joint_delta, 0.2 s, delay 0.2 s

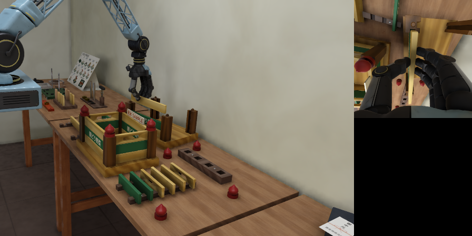R joints -20 42 -4 99 4 34 3, 750 204 224, 10 2 -100, 98 18 10, 7, tips 0 -17 176, 30 14 178, 0 13 178, -30 13 179. Torso joints 666. Base. Camera -96 -1284 648, 57 77 -30, 82 -57 7

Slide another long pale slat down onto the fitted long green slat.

R496502497505496486500493t500524488i500488495m500487494r500487494 B500500500
